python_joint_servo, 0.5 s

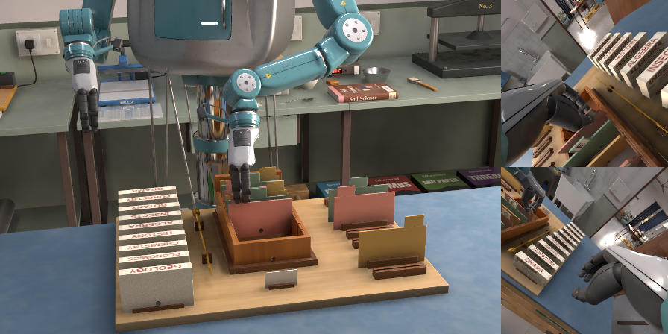R joints 11 12 -23 111 17 -78 -1, 422 -111 242, 0 0 -100, 87 49 0, 25, tips 15 27 125, 21 66 125, 4 67 125. L joints 22 31 -53 90 2 -69 76, 445 231 121, -3 -1 -100, -92 -39 3, 0, tips 16 -40 124, 20 -53 124, 5 -52 124. Torso joints 580. Base. Camera 1687 703 690, -88 -32 -36, -33 94 -3
right.servo_j([0.188, 0.213, -0.398, 1.939, 0.301, -1.363, -0.011])
right.gripper.move(0.025)
right.move_thumb(0.015, 0.027, 0.125)
right.move_index(0.021, 0.066, 0.125)
right.move_middle(0.004, 0.067, 0.125)
left.servo_j([0.388, 0.548, -0.917, 1.563, 0.033, -1.197, 1.322])
left.gripper.move(0.000)
left.move_thumb(0.016, -0.040, 0.124)
left.move_index(0.020, -0.053, 0.124)
left.move_middle(0.005, -0.052, 0.124)
torso.move(0.580)
base.move(0.000, 0.000, 0.000)

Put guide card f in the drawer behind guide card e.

right.move_thumb(0.015, 0.026, 0.124)
right.move_index(0.021, 0.067, 0.125)
left.servo_j([0.386, 0.546, -0.915, 1.560, 0.031, -1.194, 1.322])
left.move_thumb(0.016, -0.039, 0.124)
left.move_index(0.020, -0.055, 0.124)
left.move_middle(0.004, -0.053, 0.124)
